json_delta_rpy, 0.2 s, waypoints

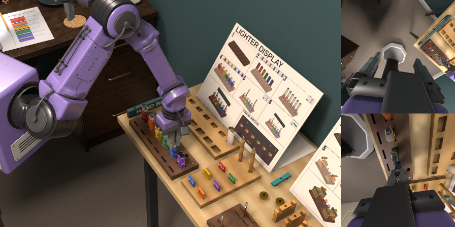R 397 -385 80, 0 0 -100, 90 -44 0, 12. L 491 17 324, 0 0 -100, 4 -100 0, 94. Base. Camera -503 -968 1225, 60 40 -69, 55 -84 0

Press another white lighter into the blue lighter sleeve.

{"right": {"position": {"x": -0.1, "y": 0.5, "z": 0.4}, "grip": 0.00}, "left": {"position": {"x": 0.0, "y": 0.3, "z": 0.3}}, "base": {"forward": -0.2, "left": 0.0, "turn_left": 0.0}}
